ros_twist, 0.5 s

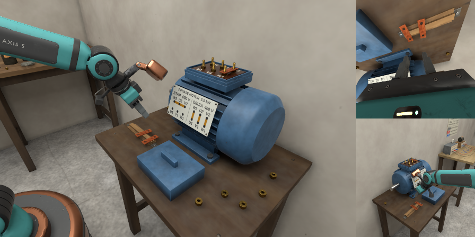R 606 -10 133, 47 3 -88, -7 100 0, 34. Base. Camera 415 -633 489, 41 75 -52, 88 -48 -1

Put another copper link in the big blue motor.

twist: {linear: {x: -0.034, y: 0.041, z: -0.076}, angular: {x: 0.00, y: 0.00, z: 0.00}}
gripper: {position: 0.034}
cmd_vel: {linear: {x: 0.000, y: 0.000}, angular: {z: 0.000}}
